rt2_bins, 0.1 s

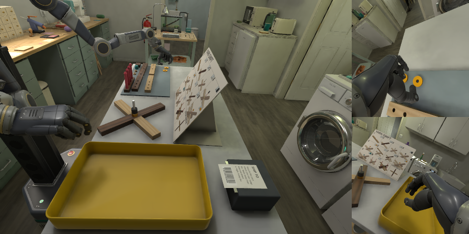R 386 -353 953, 39 34 -86, 88 13 45, 12, tips 15 33 124, 24 60 126, 6 60 125, -10 40 66, -21 39 60. L 595 500 847, 4 -8 -100, -87 -50 0, 27, tips 16 -18 106, 16 -76 107, 6 -44 74, -10 -40 66, -21 -39 60. Base. Camera 615 -716 1276, 6 81 -58, 100 -2 6

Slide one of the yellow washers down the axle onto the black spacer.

0 128 128 128 128 128 128 222 128 128 128 128 128 128 128 128 128 128 128 128 128 128 128 128 128 126 128 128 128 183 128 128 128 128 128 128 128 128 128 128 128 128 128 128 128 128 128 128
